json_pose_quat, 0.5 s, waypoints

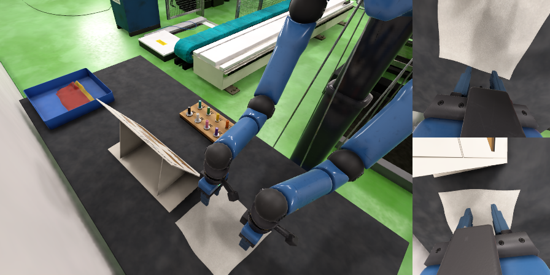R 614 -66 78, 7 -1 -100, -99 -13 -7, 44. L 614 117 78, 7 0 -100, -99 -13 -7, 44. Base. Camera 870 178 786, -45 -49 -75, -76 65 3
{"right": {"position": [0.614, -0.066, 0.078], "rotation": [0.020, -0.750, 0.660, -0.028], "gripper": 0.044}, "left": {"position": [0.614, 0.117, 0.078], "rotation": [0.021, -0.751, 0.659, -0.028], "gripper": 0.044}, "base": [0.000, 0.000, 0.000]}

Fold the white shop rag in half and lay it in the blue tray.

{"right": {"position": [0.633, -0.062, 0.023], "rotation": [0.001, -0.706, 0.708, 0.000]}, "left": {"position": [0.634, 0.111, 0.023], "rotation": [0.002, -0.707, 0.707, 0.000]}}
